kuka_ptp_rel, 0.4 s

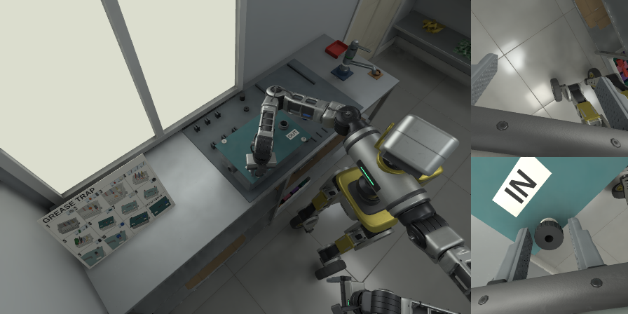R joints 72 56 -66 117 85 -102 165, 391 -228 187, 0 0 -100, -96 28 0, 42. L joints -14 112 20 124 110 -65 14, 381 291 263, 24 -19 -95, -43 -90 7, 110. Torso joints 469. Base. Camera 687 235 1219, -20 -47 -86, -93 36 1

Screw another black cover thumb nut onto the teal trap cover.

R: PTP_REL {A1 2.28, A2 0.48, A3 0.31, A4 0.15, A5 2.16, A6 -1.35, A7 -0.82}
R: GRIP(41.8)
L: PTP_REL {A1 0.13, A2 -0.04, A3 -0.01, A4 0.03, A5 0.02, A6 -0.09, A7 0.01}
